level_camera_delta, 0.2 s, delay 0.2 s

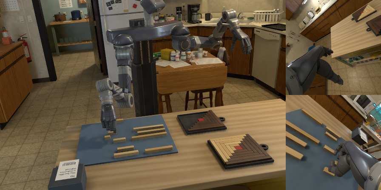R -191 650 1137, 6 100 1, 13 1 -99, 10, tips 17 30 106, 17 65 107, 6 44 74, -10 41 66, -21 39 60. L 567 412 1611, 0 100 0, -42 0 91, 96, tips 15 12 123, 21 -106 124, 4 -106 125, -13 -107 122, -28 -104 102. Base. Camera 696, -3 38 92, 100 8 0

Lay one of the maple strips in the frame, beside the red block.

R458505491499501501499t500500500i500500500m500499500r500500500l500500500 L500500500 B500500500
